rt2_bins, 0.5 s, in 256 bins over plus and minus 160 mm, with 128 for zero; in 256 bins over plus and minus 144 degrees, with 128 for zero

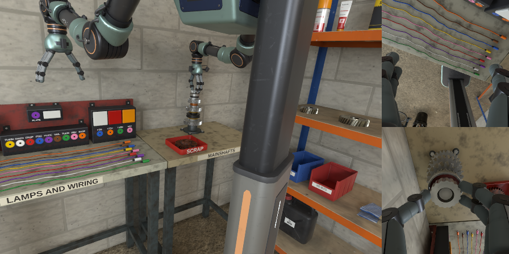R 503 -507 255, 0 0 -100, -92 38 0, 39, tips 0 -29 145, 12 27 147, -12 28 146. L 607 186 340, 0 0 -100, 0 -100 0, 126, tips 0 75 145, 12 -74 147, -12 -74 147. Base. Camera -284 598 449, 56 -77 -30, -80 -60 6

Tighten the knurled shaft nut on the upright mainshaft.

0 128 127 128 128 128 113 212 128 141 123 128 117 124 128 117 124 128 128 128 128 128 128 0 128 128 128 128 128 128 128 128 128 128 128 128
